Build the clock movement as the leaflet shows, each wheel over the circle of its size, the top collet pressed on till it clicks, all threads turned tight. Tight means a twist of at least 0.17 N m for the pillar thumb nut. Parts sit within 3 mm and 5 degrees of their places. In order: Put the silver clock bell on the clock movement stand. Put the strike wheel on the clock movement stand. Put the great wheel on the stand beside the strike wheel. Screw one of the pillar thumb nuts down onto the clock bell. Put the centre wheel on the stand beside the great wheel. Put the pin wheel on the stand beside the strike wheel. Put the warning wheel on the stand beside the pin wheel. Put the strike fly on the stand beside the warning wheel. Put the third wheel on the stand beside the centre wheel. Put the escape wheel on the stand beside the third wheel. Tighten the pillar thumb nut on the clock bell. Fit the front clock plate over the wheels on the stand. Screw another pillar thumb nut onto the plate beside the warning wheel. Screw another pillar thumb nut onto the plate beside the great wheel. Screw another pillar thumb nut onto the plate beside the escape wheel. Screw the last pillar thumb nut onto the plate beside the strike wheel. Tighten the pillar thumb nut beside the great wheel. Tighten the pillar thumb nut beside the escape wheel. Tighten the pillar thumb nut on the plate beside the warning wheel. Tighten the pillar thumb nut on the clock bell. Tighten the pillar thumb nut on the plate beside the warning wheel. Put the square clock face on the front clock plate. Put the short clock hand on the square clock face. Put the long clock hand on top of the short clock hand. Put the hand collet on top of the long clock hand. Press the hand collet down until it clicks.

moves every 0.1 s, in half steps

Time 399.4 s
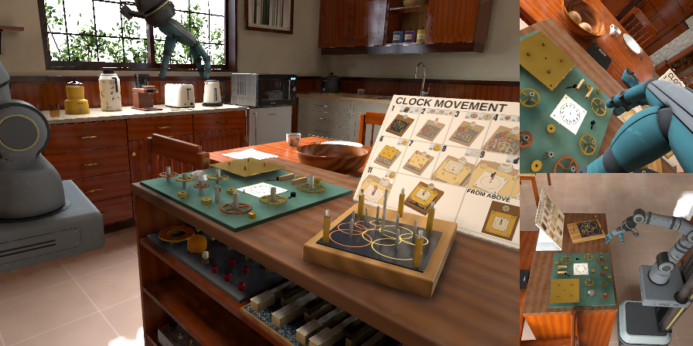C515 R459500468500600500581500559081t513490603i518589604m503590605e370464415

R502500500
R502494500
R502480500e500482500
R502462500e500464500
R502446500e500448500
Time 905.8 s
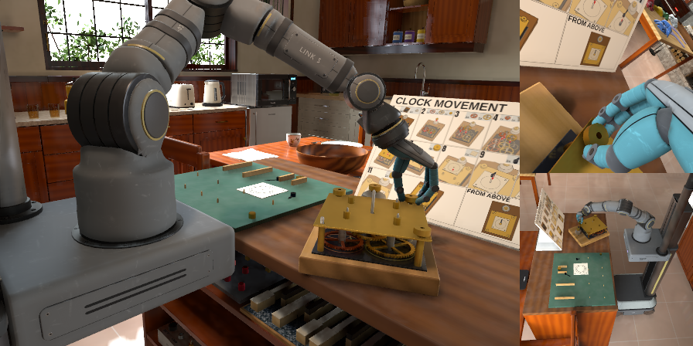C515 R572554418499600502596502470016t513523604i520553605m506551605e476471423

R500496512496606497500
R500496512496606497500
R500498512496606499500
R501498510496606499500
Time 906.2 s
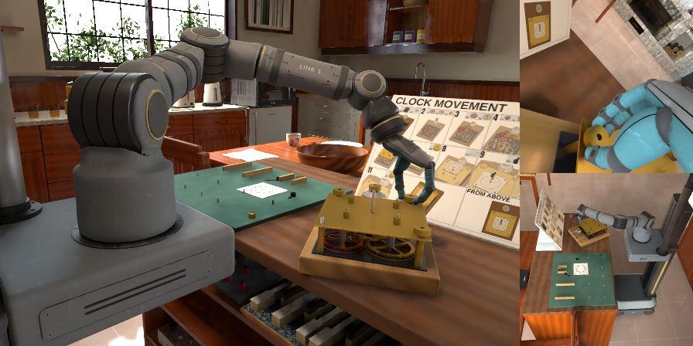C515 R572553418501600501564501423017t510523604i520552605m506552606e474491435

R501498510496604499500t506516496
R501498510498596500500
R501498510498582502500
R503498508498556502500
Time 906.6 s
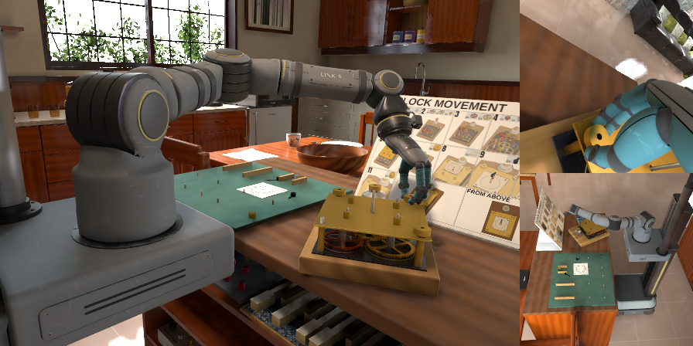C515 R572553418501600500517500402017t511524604i520553606m506552606e485501433

hold
R503498508
hold
R503500508500500500500t507515495m499487494
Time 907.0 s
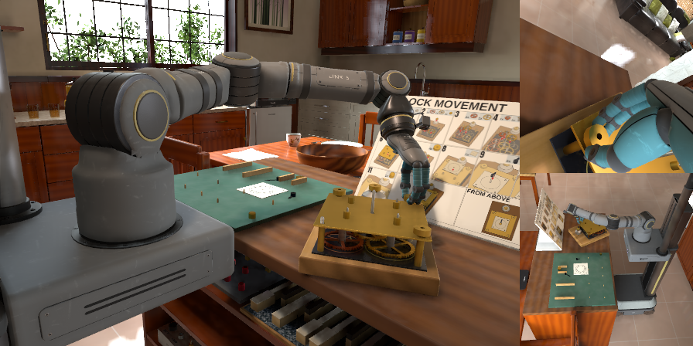C515 R572553418501600499508499400017t511524604i520553606m506552606e489502431

hold
hold
hold
R502500500500500500500
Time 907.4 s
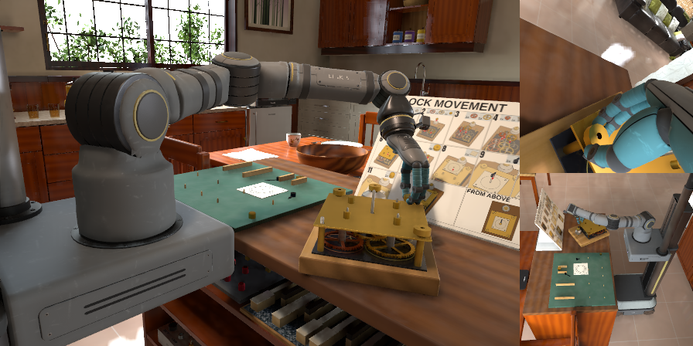C515 R572553418501600500508499400017t512524604i520553606m506552606e489502431

hold
hold
R504500503
R502500500500500500500
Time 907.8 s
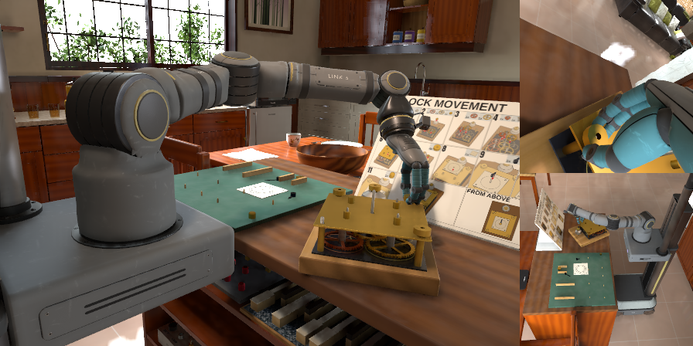C515 R571554418502600500507500400017t513523604i520553605m506551606e489502431

hold
R502500500
hold
Rt503517495m499491496
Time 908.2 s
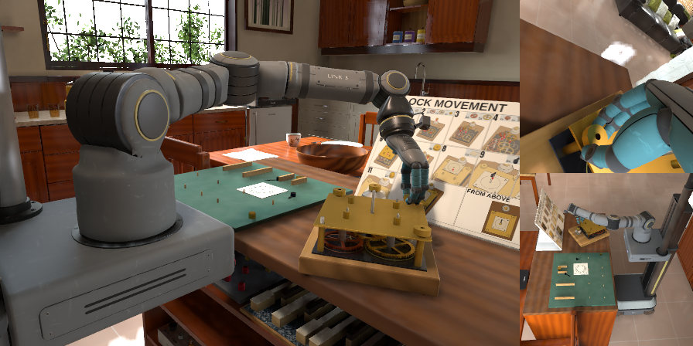C515 R571554418502600500507500400016t514522604i520552605m506550605e489502431

R503500504t502510498i499495499m499495498
R505498509498496502500t500501500i500499500m500499500
R507494511497492504500t500499500i500501500m501501500
R505484511497488504500t500498500i500501500m501501500
R505478509500476502500t501498500i500501500m500501499
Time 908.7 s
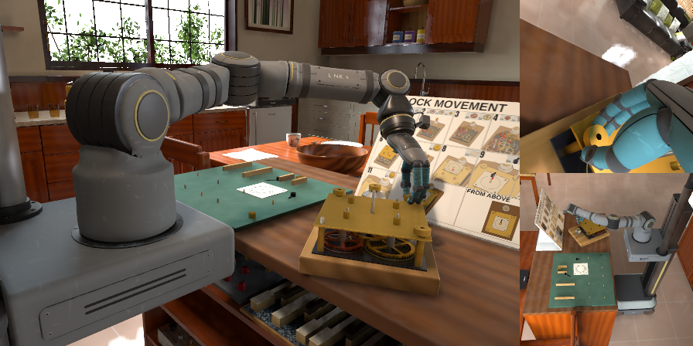C515 R572553419501600500509500400021t513521605i520555606m506554607e489502431

R501476506500452502500t501497500i500502500m500500499
R499482506500424500500t500495500i500507499m500507498
R497490504498396500500t499497500m500508498
R498496502498378500500t499499500i500505500m500507499e414424511
